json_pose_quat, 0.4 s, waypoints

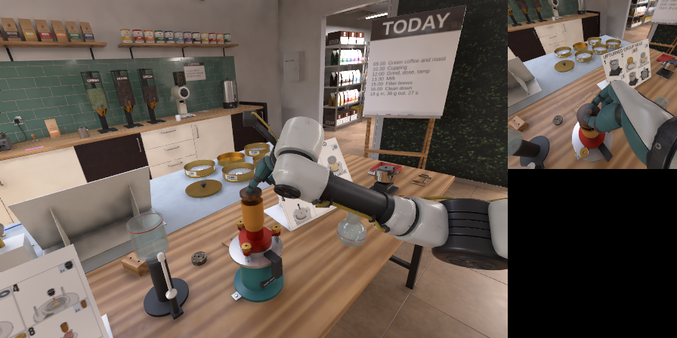R 512 -592 1117, 60 -11 -79, -19 -98 -1, 4, tips 16 34 124, 15 61 125, 6 45 64, -10 42 57, -21 41 52. Base. Camera 438 -60 1380, 11 -92 -37, -99 -9 -7
{"arm": {"position": [0.512, -0.592, 1.117], "rotation": [0.029, 0.942, -0.093, 0.322], "gripper": 0.004, "thumb": [0.016, 0.034, 0.124], "index": [0.015, 0.061, 0.125], "middle": [0.006, 0.045, 0.064], "ring": [-0.010, 0.042, 0.057], "little": [-0.021, 0.041, 0.052]}, "base": [0.000, 0.000, 0.000]}

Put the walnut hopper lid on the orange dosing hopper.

{"arm": {"position": [0.511, -0.591, 1.114], "rotation": [0.029, 0.942, -0.087, 0.322], "gripper": 0.000, "thumb": [0.017, 0.041, 0.122], "index": [0.016, 0.054, 0.123], "middle": [0.006, 0.045, 0.065], "ring": [-0.010, 0.043, 0.057], "little": [-0.022, 0.042, 0.051]}, "base": [0.000, 0.001, -0.001]}
